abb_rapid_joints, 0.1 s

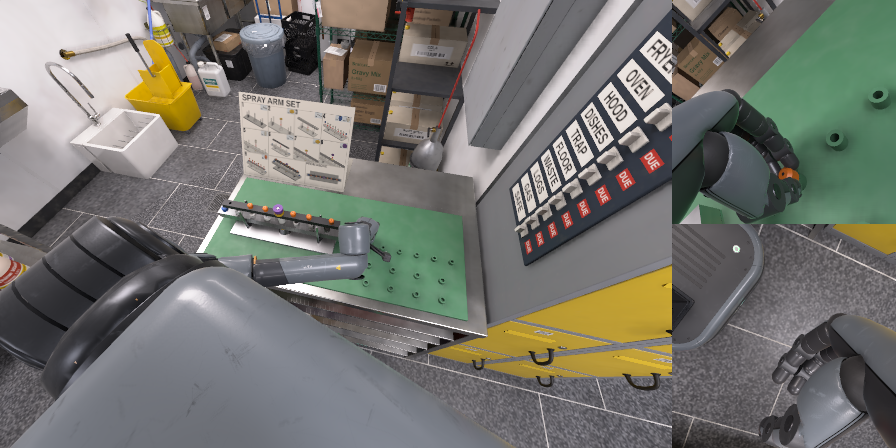R joints -37 12 -8 78 11 -55 -5, 13 -337 701, -78 0 -62, 62 1 -78, 32, tips 17 23 124, 26 71 125, 6 71 124, -15 71 121. L joints 4 32 -49 101 -11 -61 68, 486 141 919, 1 1 -100, -99 -11 -1, 6, tips 17 -36 123, 25 -59 124, 6 -58 124, -13 -40 64. Torso joints 878. Base. Head 31 57. Camera 110 35 1619, 46 27 -84, 51 -86 0
T_ROB_R: MoveAbsJ [-37.5,12.2,-8.4,77.9,11.0,-54.9,-5.2], vmax, fine, tool0;
T_ROB_R: g_MoveTo 31.6;
T_ROB_R: Set_thumb [17.0,22.7,123.9];
T_ROB_R: Set_index [25.7,70.9,124.7];
T_ROB_R: Set_middle [5.6,70.7,124.2];
T_ROB_R: Set_ring [-14.7,71.1,121.2];
T_ROB_L: MoveAbsJ [4.3,32.4,-49.0,101.4,-10.8,-61.5,67.6], vmax, fine, tool0;
T_ROB_L: g_MoveTo 5.6;
T_ROB_L: Set_thumb [16.7,-36.1,122.6];
T_ROB_L: Set_index [24.6,-58.7,124.3];
T_ROB_L: Set_middle [5.6,-57.9,123.5];
T_ROB_L: Set_ring [-13.2,-40.3,63.7];
Set_torso [877.7];
Set_base [0.0,0.0,0.0];
Set_head [30.5,57.3];

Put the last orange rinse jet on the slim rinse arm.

T_ROB_R: g_MoveTo 31.1;
T_ROB_R: Set_index [25.7,70.7,123.9];
T_ROB_R: Set_middle [5.6,70.0,124.7];
T_ROB_R: Set_ring [-15.0,71.0,121.3];
T_ROB_L: g_MoveTo 0.2;
T_ROB_L: Set_thumb [19.2,-55.1,115.1];
T_ROB_L: Set_index [23.6,-46.7,120.3];
T_ROB_L: Set_middle [5.6,-48.9,119.5];
T_ROB_L: Set_ring [-13.2,-40.3,61.3];
